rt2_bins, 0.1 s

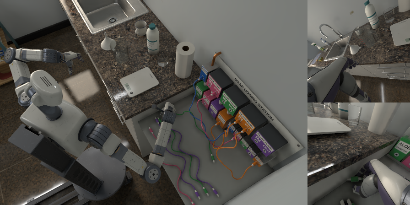R 480 -361 20, 0 40 -92, 100 0 -1, 16, tips 15 25 124, 15 69 126, 6 43 74, -10 40 66, -21 39 59. L 402 199 272, 0 0 -100, -100 0 0, 96, tips 15 12 123, 21 -106 124, 4 -106 125, -13 -107 122, -28 -104 102. Base. Camera -152 -688 1375, 42 26 -87, 47 -88 -4

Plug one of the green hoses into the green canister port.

0 128 127 128 128 128 137 214 128 128 128 128 128 128 128 128 128 128 128 128 128 128 128 128 128 128 128 128 128 0 128 128 128 128 128 128 128 128 128 128 128 128 128 128 128 128 128 128
